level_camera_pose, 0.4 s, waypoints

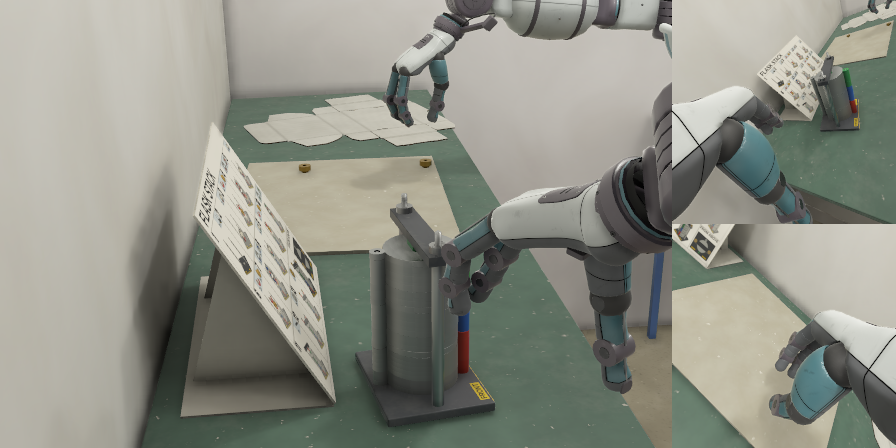R 150 463 1795, 0 100 0, -96 0 -30, 35, tips 22 31 153, 33 85 155, 9 86 154. L 155 357 669, -4 97 23, 69 19 -70, 119, tips 22 14 152, 30 -130 154, 6 -130 154. Base. Camera 620, -1 36 93, 100 4 0
R538616699500600500404500470035t500500500i500500500m500500500 L539589417496597523569519430119t500500500i500500500m500500500 B500500500

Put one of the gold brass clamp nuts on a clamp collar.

R543628728500600501406500466035 L539590417496597523569519430119
